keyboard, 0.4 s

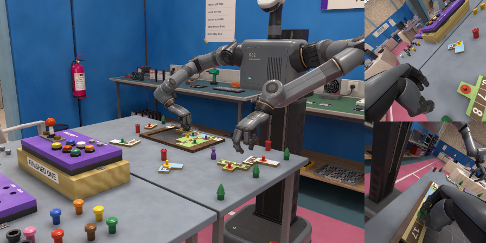R 19 477 1727, 18 98 5, 77 -11 -63, 0, tips 16 38 123, 25 59 126, 6 47 121, -14 43 56. L 224 392 1151, -1 100 0, 86 1 51, 35, tips 17 -21 123, 26 -73 125, 6 -72 125, -13 -40 66. Base. Camera 511, 0 25 97, 100 0 0

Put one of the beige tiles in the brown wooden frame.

R> z17 thumb 0 -10 1 index 1 8 -1 middle 0 15 3 ring 0 -1 5 L> x1
